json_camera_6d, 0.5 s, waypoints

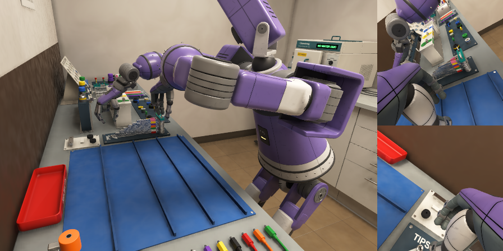R -349 -27 1041, -2 93 38, -91 13 -38, 29, tips 15 25 124, 23 69 125, 6 69 125, -10 40 66. L -92 -47 882, -3 93 37, 61 31 -73, 31, tips 15 -24 125, 24 -70 126, 7 -70 126, -10 -41 66. Base. Camera 462, 3 -93 -37
{"right": {"position": [-0.349, -0.027, 1.041], "rotation": [0.407, 0.352, -0.843, -0.913, 0.135, -0.385], "gripper": 0.029, "thumb": [0.015, 0.025, 0.124], "index": [0.023, 0.069, 0.125], "middle": [0.006, 0.069, 0.125], "ring": [-0.010, 0.040, 0.066]}, "left": {"position": [-0.092, -0.047, 0.882], "rotation": [0.794, -0.199, 0.574, 0.607, 0.308, -0.733], "gripper": 0.031, "thumb": [0.015, -0.024, 0.125], "index": [0.024, -0.070, 0.126], "middle": [0.007, -0.070, 0.126], "ring": [-0.010, -0.041, 0.066]}, "base": [0.000, 0.000, 0.000]}

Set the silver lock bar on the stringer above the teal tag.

{"right": {"position": [-0.490, 0.028, 1.002], "rotation": [0.392, 0.356, -0.848, -0.919, 0.120, -0.375], "gripper": 0.028, "thumb": [0.015, 0.025, 0.124], "index": [0.023, 0.068, 0.125], "middle": [0.006, 0.068, 0.125], "ring": [-0.010, 0.041, 0.065]}, "left": {"position": [-0.092, -0.047, 0.882], "rotation": [0.794, -0.201, 0.573, 0.607, 0.308, -0.733], "gripper": 0.032, "thumb": [0.015, -0.024, 0.125], "index": [0.024, -0.070, 0.126], "middle": [0.006, -0.070, 0.125], "ring": [-0.010, -0.041, 0.066]}, "base": [0.000, 0.000, 0.000]}
